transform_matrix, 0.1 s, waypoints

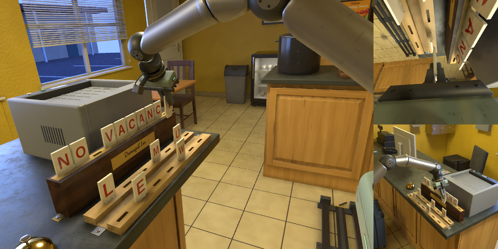R 692 -136 180, 2 -54 -84, 100 0 3, 5. Base. Camera 253 573 405, 44 -83 -35, -89 -45 -7
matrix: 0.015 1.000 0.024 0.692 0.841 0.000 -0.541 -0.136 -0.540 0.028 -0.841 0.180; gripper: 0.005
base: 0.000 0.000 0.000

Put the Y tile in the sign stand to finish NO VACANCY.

matrix: -0.001 1.000 0.007 0.739 0.838 0.005 -0.545 -0.218 -0.545 0.005 -0.838 0.178; gripper: 0.000
